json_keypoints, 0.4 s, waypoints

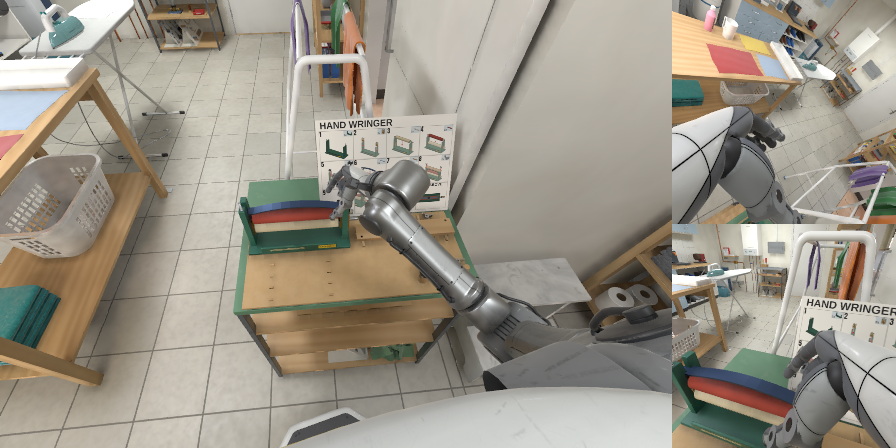R 606 -158 211, 16 53 -84, 98 -21 5, 44, tips 12 9 134, 16 93 135, 6 47 80, -11 44 71. L 590 239 644, 61 -69 -39, -58 -72 37, 104, tips 9 10 133, 25 -112 135, 6 -113 135, -11 -113 131. Base. Head -17 52. Camera 127 -21 755, 59 -18 -79, -29 -96 0
{"right": {"points": [587.7, -220.6, 311.5, 575.0, -150.9, 209.5, 637.9, -164.1, 212.9], "thumb": [11.8, 9.4, 134.1], "index": [16.1, 92.6, 135.4], "middle": [6.5, 47.3, 80.1], "ring": [-10.8, 43.7, 71.2]}, "left": {"points": [517.3, 321.9, 690.7, 554.0, 194.2, 666.8, 626.3, 283.6, 620.9], "thumb": [8.8, 9.9, 133.1], "index": [24.9, -112.5, 134.8], "middle": [6.5, -112.5, 135.3], "ring": [-11.4, -113.3, 131.3]}, "base": [0.0, 0.0, 0.000], "head": [-0.299, 0.902]}

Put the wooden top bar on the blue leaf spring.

{"right": {"points": [551.8, -361.7, 298.9, 535.2, -291.5, 197.6, 599.4, -305.1, 198.9], "thumb": [11.5, 8.5, 134.1], "index": [16.0, 93.3, 135.4], "middle": [6.5, 47.3, 80.2], "ring": [-10.8, 43.7, 71.3]}, "left": {"points": [517.5, 321.0, 690.8, 554.4, 193.4, 666.7, 626.6, 282.9, 621.0]}}
